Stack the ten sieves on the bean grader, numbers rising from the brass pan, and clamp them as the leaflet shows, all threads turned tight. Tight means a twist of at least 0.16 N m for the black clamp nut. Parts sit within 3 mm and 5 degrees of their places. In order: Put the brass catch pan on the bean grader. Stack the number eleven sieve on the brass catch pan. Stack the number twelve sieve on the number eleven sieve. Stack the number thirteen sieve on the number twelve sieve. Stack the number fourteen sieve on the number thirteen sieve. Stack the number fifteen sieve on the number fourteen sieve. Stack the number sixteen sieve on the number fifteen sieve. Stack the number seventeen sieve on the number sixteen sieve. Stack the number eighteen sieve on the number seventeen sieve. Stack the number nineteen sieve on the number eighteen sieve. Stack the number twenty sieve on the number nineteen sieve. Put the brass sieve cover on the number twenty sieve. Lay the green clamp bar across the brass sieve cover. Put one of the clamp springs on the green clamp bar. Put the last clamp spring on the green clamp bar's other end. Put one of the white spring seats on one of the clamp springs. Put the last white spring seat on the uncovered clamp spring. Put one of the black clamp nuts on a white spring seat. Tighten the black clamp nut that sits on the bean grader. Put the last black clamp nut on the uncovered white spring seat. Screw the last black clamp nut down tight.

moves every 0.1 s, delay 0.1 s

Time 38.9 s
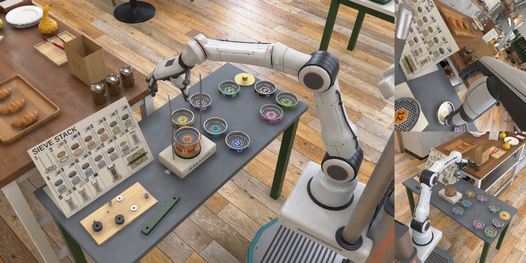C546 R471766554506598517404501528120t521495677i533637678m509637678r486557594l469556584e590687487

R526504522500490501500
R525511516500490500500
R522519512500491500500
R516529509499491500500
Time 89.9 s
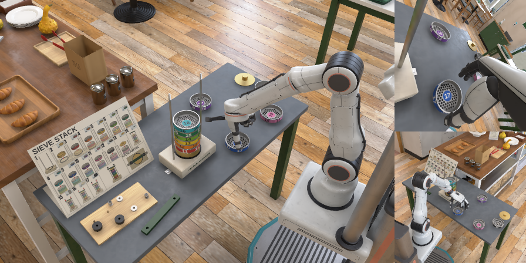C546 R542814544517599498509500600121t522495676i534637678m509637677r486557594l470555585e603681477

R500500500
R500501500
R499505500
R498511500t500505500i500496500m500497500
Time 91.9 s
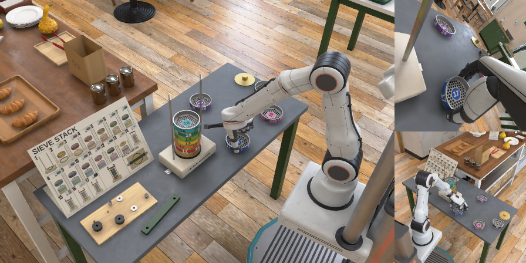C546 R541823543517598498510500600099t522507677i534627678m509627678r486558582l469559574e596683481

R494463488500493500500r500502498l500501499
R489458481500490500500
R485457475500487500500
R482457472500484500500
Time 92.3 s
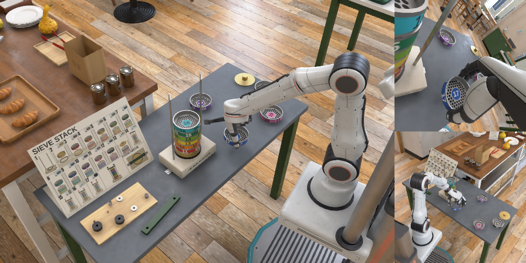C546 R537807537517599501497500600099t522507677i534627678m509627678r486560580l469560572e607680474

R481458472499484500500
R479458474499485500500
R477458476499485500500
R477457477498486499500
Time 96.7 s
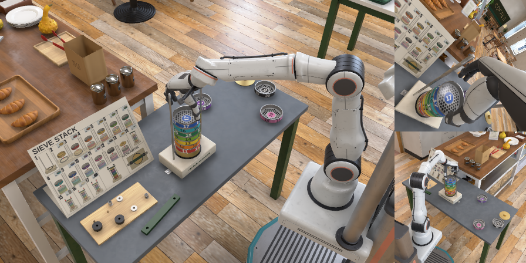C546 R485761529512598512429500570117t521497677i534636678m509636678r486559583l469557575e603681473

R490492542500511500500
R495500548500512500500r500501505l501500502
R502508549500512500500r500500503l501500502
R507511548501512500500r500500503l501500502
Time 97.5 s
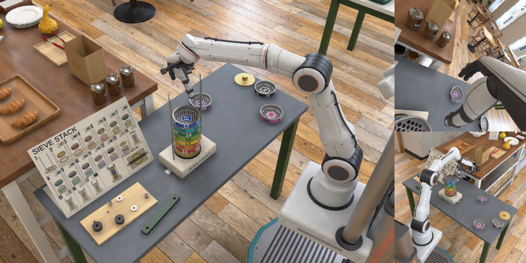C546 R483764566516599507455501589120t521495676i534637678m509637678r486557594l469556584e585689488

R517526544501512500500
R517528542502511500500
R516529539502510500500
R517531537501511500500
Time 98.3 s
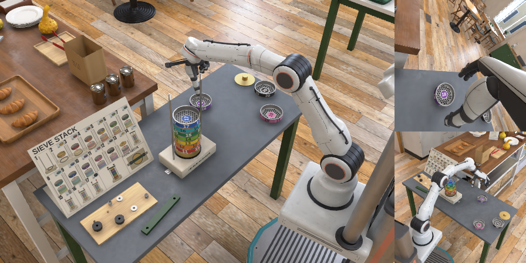C546 R496789601517599501488501599120t521495676i534637678m509637678r486557594l470555585e575703505

R510542518501510500500
R508540512501508500500
R505531506501505500500
R503520502
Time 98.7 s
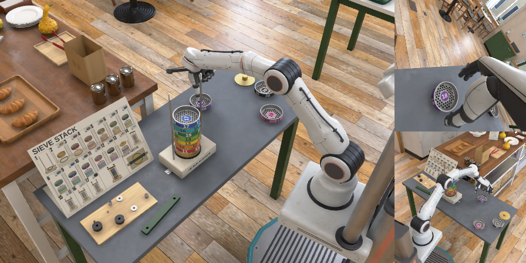C546 R500808609517598498503501600120t521495676i534637678m509637678r486557594l470555585e570712513

R501509500
R501503499501500500500
hold
hold
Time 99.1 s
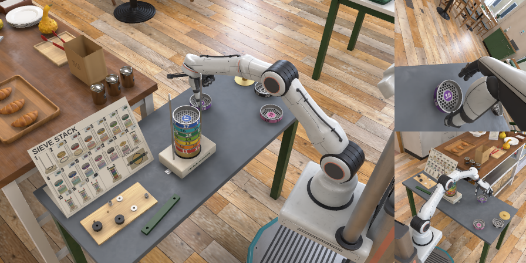C546 R501814610517598499505501600120t521495676i534637678m509637678r486557594l470555585e568714514

hold
hold
R500498499
hold
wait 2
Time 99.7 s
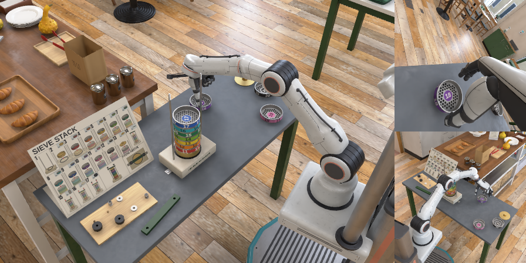C546 R500813609517598499505500600120t521495676i534637678m509637678r486557594l470555585e568714514

R500505500
R500512501t500503500i500497500m500497500
R500519500t500509500i500492500m500492500
R500522500t500512500i500488500m500488500
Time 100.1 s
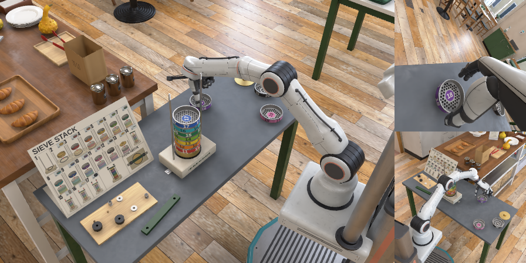C546 R500817610517598499505500600117t521497677i534635678m509636678r486557594l470555585e568716514

R500519499t500512500i500488500m500488500
R501514500t500503500i500499500m500499500r500500499
R501507499t501506501i499499501m500498500r500500497l500501498
R501503499t501513501i499496501m500496500r500500496l501500496
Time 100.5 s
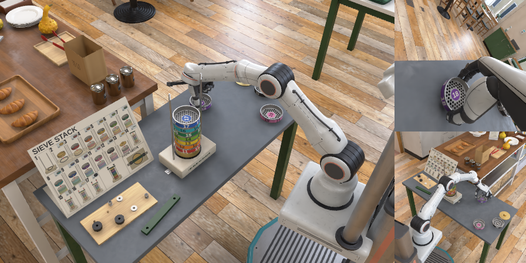C546 R500825610517598499505500600101t521505676i534627678m509628678r486557594l470555585e566719516

Rt501515500i499493500m500493499r500500496l501501496
Ri500492500r500500496l501501496
Rt500514500m500492499r500500496l501501496
Rr500500496
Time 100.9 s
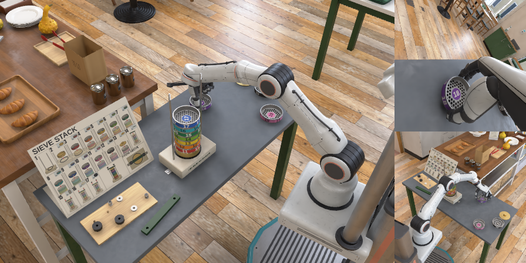C546 R500825610517598499505500600098t522507677i534626678m509627678r486557589l470557580e566719516

Rr500501496l500501497
Rr499501496l500501497
R501497499
R501490499r499501496l500501497
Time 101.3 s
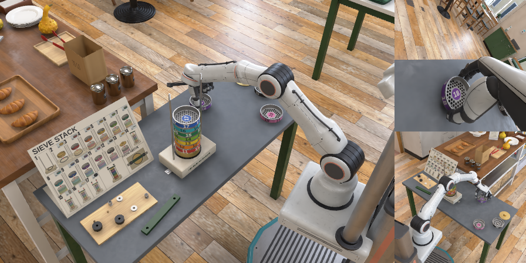C546 R500825610517598499505500600098t521507677i534626678m509627678r486558584l470558575e566719516

R500481499500499500500
R499469497500497500500
R497461494500495500500r500502499l500501499
R495453490500492500500
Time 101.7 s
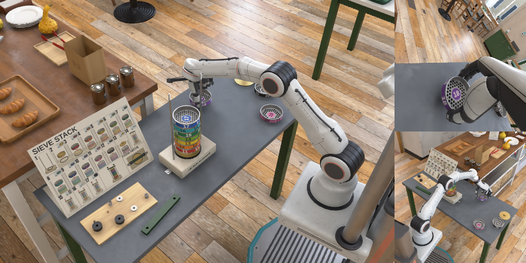C546 R500816609517599500502500600098t521507677i534626678m509627678r486558581l469559573e568716514

R494451486500490500500
R492452483500489500500r500502499
R491454481500489500500
R491459479499489500500
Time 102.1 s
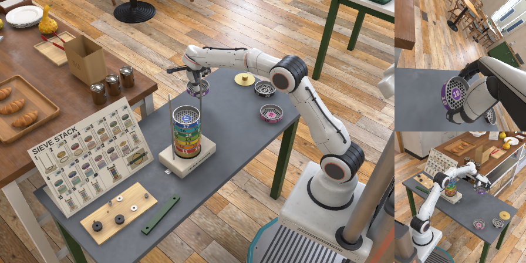C546 R496795603517598503487499599098t521507677i534626678m509627678r486561580l469560572e573705508

R490462476499489500500
R488465470499490500500
R487467466499491500500
R487470463499491500500
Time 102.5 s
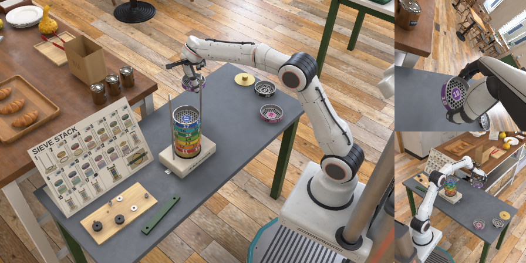C546 R491780592516598505471500596098t521507677i534626678m509627678r486561580l469560572e578697500

R487472462500490500500
R487473459500490500500
R488474457499490500500
R489476456499490500500
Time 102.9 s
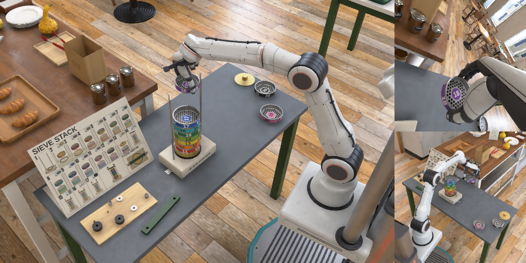C546 R486769577516598508459499591098t521507677i534626678m509627678r486561580l469560572e583691491

R489478455499490500500
R490482456499490500500
R491484457498491500500
R494486455498491500500
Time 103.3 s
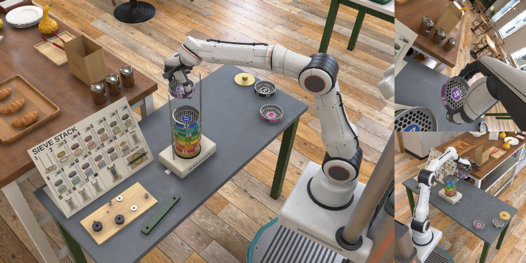C546 R480759555514598511444499583098t521507677i534626678m509627678r486561580l469560572e589687483

R498488453499490500500
R505493454499490500500
R511498459499491500500
R516503467499493500500
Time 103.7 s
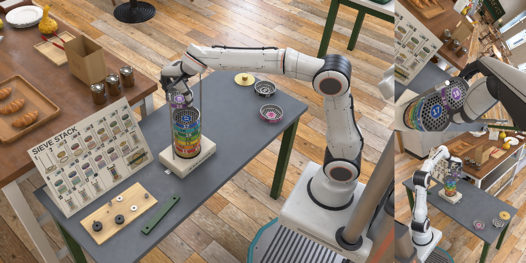C546 R480755536513598513432499574098t521507677i534626678m509627678r486561580l469560572e596683476

R518506473499495500500
R514508484499496500500
R507508493
R503505499
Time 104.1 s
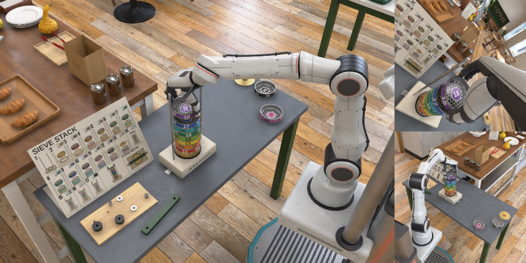C546 R486758526511598514427499568098t521507677i534626678m509627678r486561580l469560572e606680472

R502502500499500499500
hold
R501499500499500500500
hold
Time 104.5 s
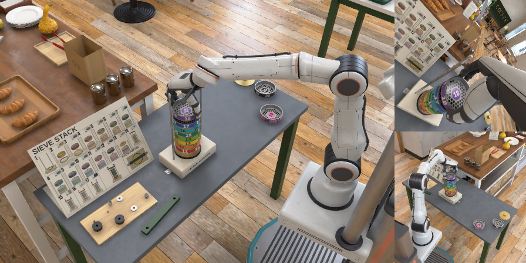C546 R487760526512598513427500568098t521507677i534626678m509627678r486561580l469560572e606680472

R501498501
hold
R501502500
R501506500
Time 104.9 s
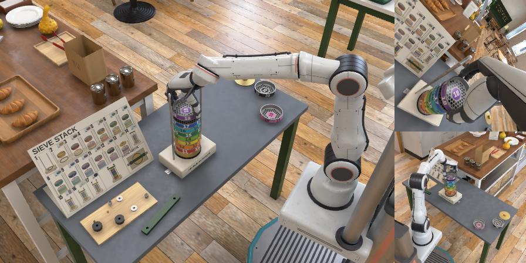C546 R486760526512599512427500568098t521507677i534626678m509627678r486561580l469560572e606680472

R502507500
R502506500
R501505500
R501504500
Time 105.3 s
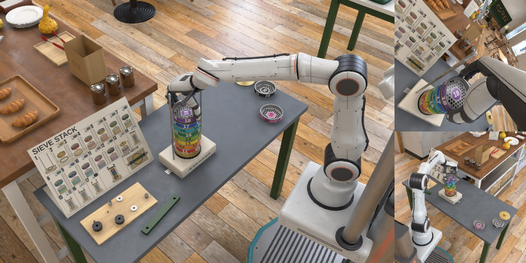C546 R487763526512599512427500568098t521507677i534626678m509627678r486561580l469560572e606680472

hold
hold
R501499500
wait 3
R502499501
hold
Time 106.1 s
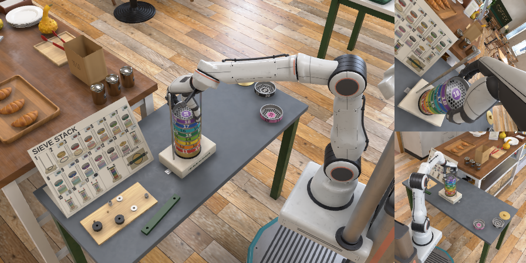C546 R486764526512599512427500568098t521507677i534626678m509627678r486561580l469560572e605680472

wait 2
Rt500507500i500497500m500497500
R501499500500499500500t500499500i500499500m500499500
Ri500501500m500501500
R501497500500501500500t500499500i500502500m500502500
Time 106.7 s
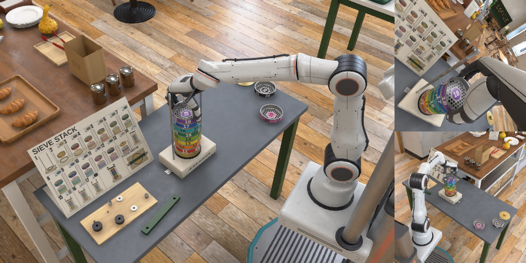C546 R487764526512599512426500567100t521505677i534626678m509627678r486561580l469560572e606680472

R502490500t500499500i500503500m500503500
R501481502t500498500i500503500m500503500
R500471506t500491500i500508500m500508500r500497504l501497503
R499465511r500496505l500498504
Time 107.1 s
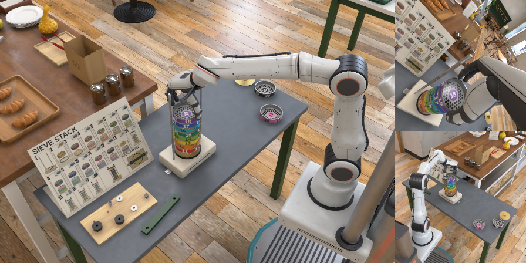C546 R486759526512599512427500568106t521504677i534630678m509631678r486561580l469560572e606680472

R502464516500501500500r500497509l501497508
R506467520500502500500i499502500r500499506l500500505
R514475522500504500500l501499503
R522485522500506500500r500500503l500500502
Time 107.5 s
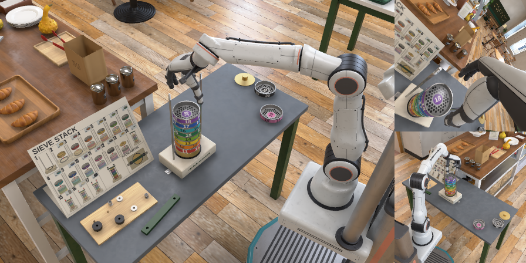C546 R488744534512599512428500570120t521496677i534637678m509637678r486557588l469557580e606680473

R531494522500507500500r500500503l500500502
R539502522501508500500r500500503l500500502
R542509521501509500500r500500503l501500502
R542513520500509499500l501500502
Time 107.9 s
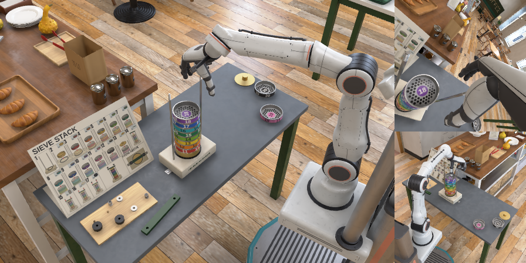C546 R501743544513599511437500577120t521496677i533637678m509637678r486557592l469556582e612679472

R541518520500510499500l501500502
R540522521501510499500l500499501
R540527522501510499500l500499501
R540531522501510499500
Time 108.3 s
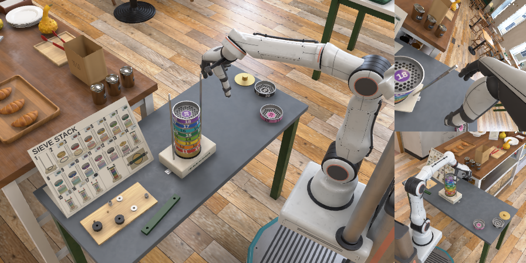C546 R519751553514599509448500586120t521496677i533637678m509637678r486557593l470556584e620678469

R540534522500510499500
R538534522500510499500
R538536523501511499500
R537536522501511499500
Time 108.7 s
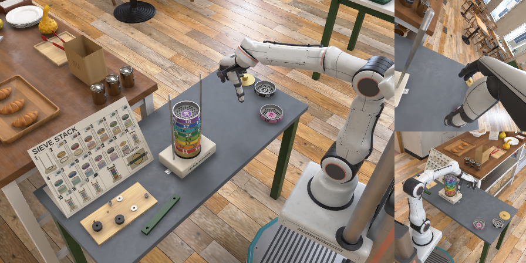C546 R535766562515599505462501593120t521496677i533637678m509637678r486557593l469555585e623678468

R538536521501510499500
R538536521501510499500
R538536521501510499500
R539536521502510499500
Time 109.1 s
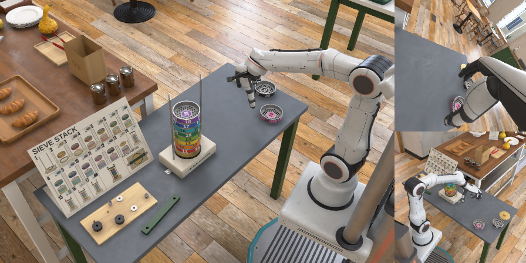C546 R552782572516599503477501597120t521496677i533637678m509637678r486557593l469555585e621678469

R539534521502510499500
R540533521501510500500
R541532522501510500500
R540530522502510499500
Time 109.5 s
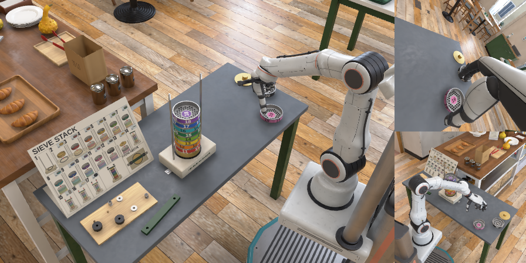C546 R569797581516599500492501600120t521496677i533637678m509637678r486557593l469555585e618679475

R536530519502509499500
R530529516501507499500
R518524511501504499500
R508518506502502499500
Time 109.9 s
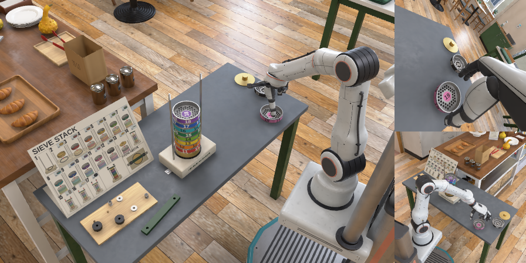C546 R583810589516599498504502600120t521496677i533637678m509637678r486557593l469555585e614680484

R502510501
hold
hold
hold
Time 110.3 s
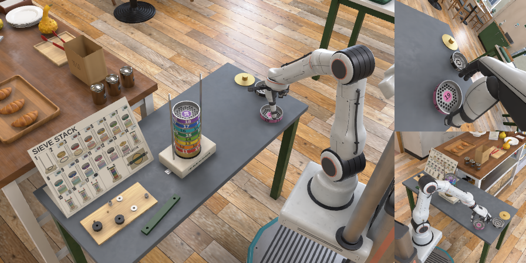C546 R584814590517599499505500600120t521496677i533637678m509637678r486557593l469555585e613681488

hold
hold
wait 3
R498505498
R497512498t500503500i500499500m500497500
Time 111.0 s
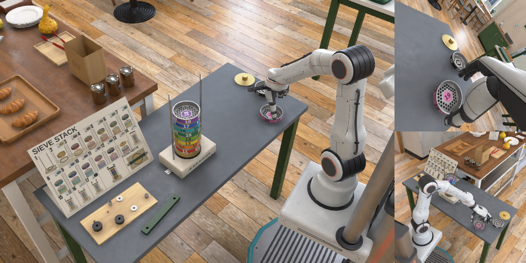C546 R584814590517599499505500600120t521496677i533637678m509637678r486557593l469555585e613681488

R498519498t500509500i500493500m500491500
R500521499t500512500i500489500m500488500
R500519499t500512500i500490500m500488500
R500513500t500504500i500491500m500495500
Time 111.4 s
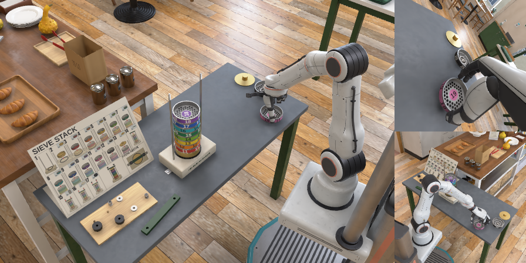C546 R583822589517598499505500600102t521505677i533628678m509628678r486557593l469555585e610683492

R500507499i500502500m500498500
Rt501509501i500500501m500496500r500500497l501501497
Rt502516501i500497501m500493500r500500496l501501496
Ri500494500r500500496
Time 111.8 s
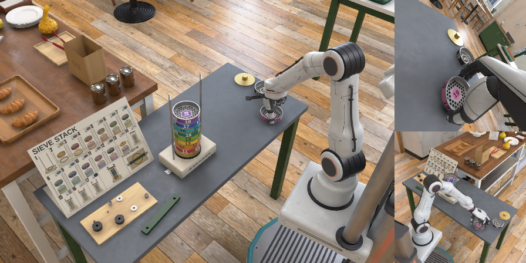C546 R583825589517598499505500600101t521506677i533628679m509627678r486557592l470556583e609684495

Rm500491499r500500496l501501496
Rr500500496
Rr500500496l501501497
Rt501514500r500501496l500501497
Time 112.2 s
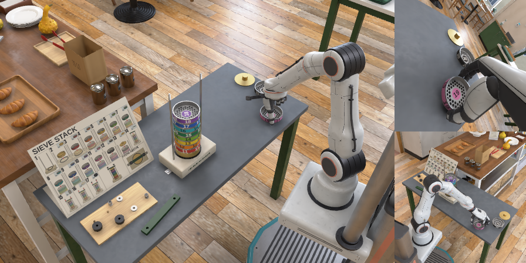C546 R583825589517598499505500600099t521507677i534627678m509627678r486557587l470557578e609684495

R500498500
R499491499r499501496l500501497
R498482497
R491473491500498500500r499501497l500501497
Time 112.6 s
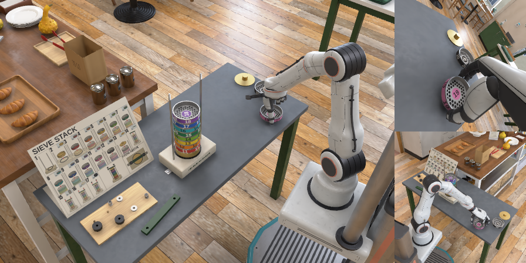C546 R583823589517599499505500600099t522507677i534627678m509627678r486558583l470558575e609683494

R484469484500496500500
R475468476500495500500r500502498l500501498
R468468469499494500500
R466470466499493500500
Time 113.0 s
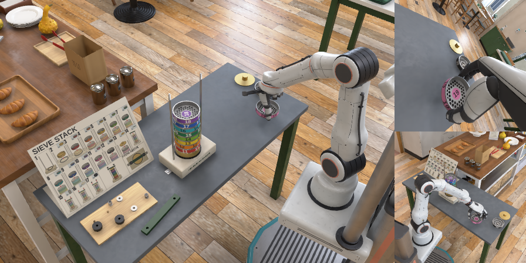C546 R575810581517598501499499600099t522507677i534627678m509627678r486559580l469560572e614680482

R465471465499492500500r499502499
R466472465498491500500
R466471465498491500500
R468471465498491500500
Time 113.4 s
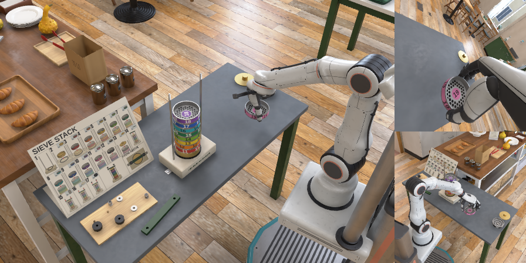C546 R560797566518598504487498599099t522507677i534627678m509627678r485561579l469560572e620678471

R469469464498490501500
R470468464498490501500
R471467463498490500500
R472468463498490500500
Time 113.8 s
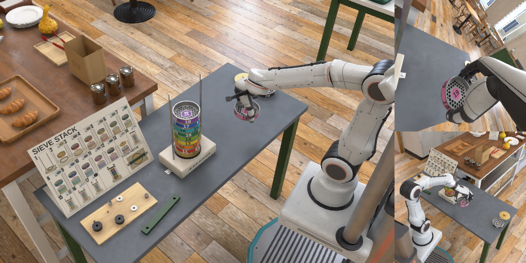C546 R547783551517598507473498596099t522507677i534627678m509627678r485561579l469560572e628678464

R473468463497490500500
R472467462497490501500
R472468463498490500500
R471469463498490500500
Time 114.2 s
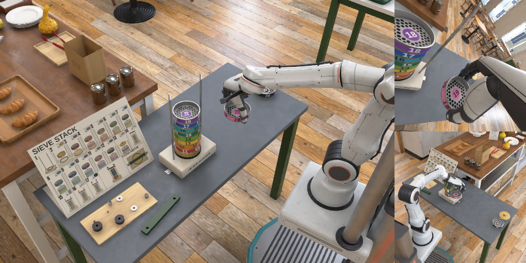C546 R535770535516598508460499591099t522507677i534627678m509627678r485561579l469560572e635679462

R468469464498489500500
R467472468498490500500
R465474472498490500500
R463478477499490501500
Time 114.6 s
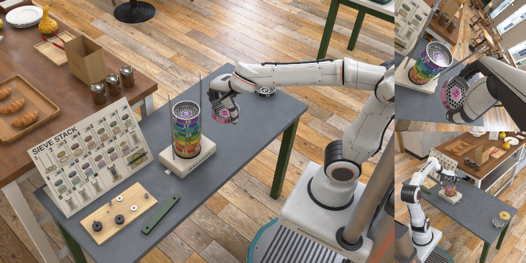C546 R522757520515598510446499584099t522507677i534627678m509627678r485561579l469560572e635679465

R462481483499491501500
R460484490499491500500
R459488497499491501500
R461494507499492501500
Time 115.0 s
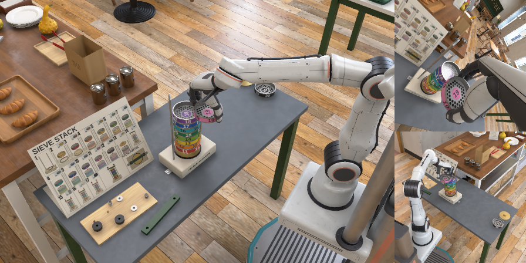C546 R505750513514598512435500576099t522507677i534627678m509627678r485561579l469560572e625678467

R466498516499493501500
R472504523499494502500
R478507525500496502500
R485508521t499514500
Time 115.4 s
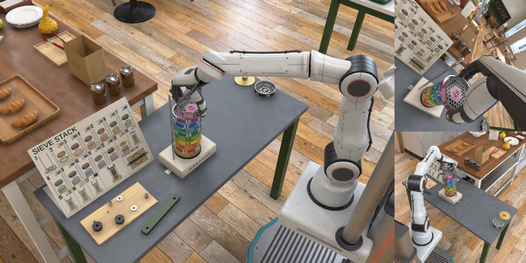C546 R490751520513598512428501569099t522507677i534627678m509627678r485561579l469560572e612679470

R490508515501498502500
R495505508
R499501503
hold
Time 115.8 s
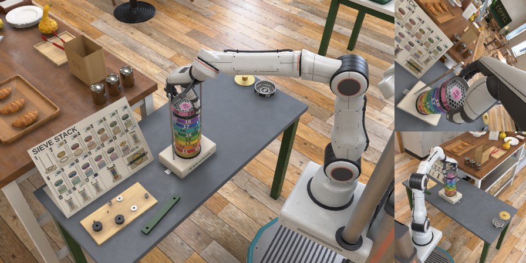C546 R486754525512598513426500568099t521507677i534627678m509627678r485561579l469560572e607680472

hold
hold
hold
R502499501
hold
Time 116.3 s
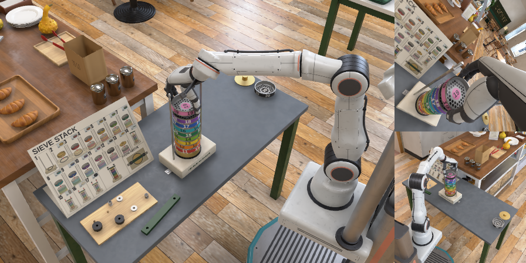C546 R486754525512598513426500568099t521507677i534627678m509627678r485561579l469560572e607680472

hold
hold
R502502500
R503505500
R503507501
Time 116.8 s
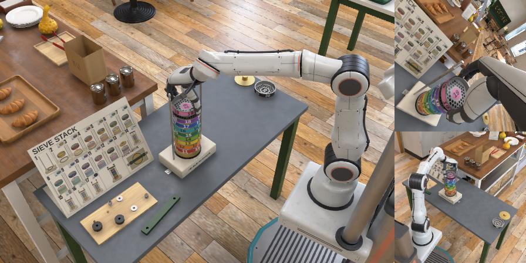C546 R487755526512598513426500568099t521507677i534627678m509627678r485561579l469560572e607680472

R502506501
R501505500
R501503499
R501501499
